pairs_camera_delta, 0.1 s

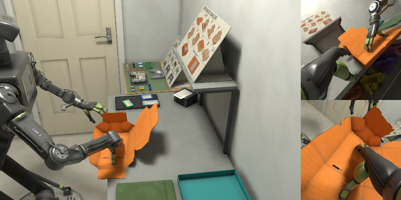R -198 296 1629, 3 84 54, -9 -53 84, 96, tips 17 -37 106, 21 130 107, 2 130 108, -12 131 104, -31 125 83. L -310 115 1773, 53 81 25, -77 34 55, 82, tips 16 -9 125, 20 -101 122, 4 -111 119, -12 -114 117, -28 -111 97. Base. Camera 1850, -1 -86 -52

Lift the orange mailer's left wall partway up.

R: position x=-6 y=+21 z=+4 rotation rx=-2.4 ry=-2.0 rz=+0.0 thumb thumb_x=-6 thumb_y=+11 thumb_z=+7 index index_x=+0 index_y=+0 index_z=+0 middle middle_x=+7 middle_y=-18 middle_z=+9 ring ring_x=+0 ring_y=+0 ring_z=+0 little little_x=-1 little_y=+0 little_z=+0 | L: position x=+2 y=+5 z=-11 rotation rx=-0.1 ry=+3.6 rz=+2.8 grip=-18 thumb thumb_x=+0 thumb_y=-12 thumb_z=+2 index index_x=+1 index_y=+10 index_z=+4 middle middle_x=+0 middle_y=+10 middle_z=+5 ring ring_x=+0 ring_y=+7 ring_z=+4 little little_x=+0 little_y=+6 little_z=+4 | base forward=+0 left=+0 turn_left=+0.0
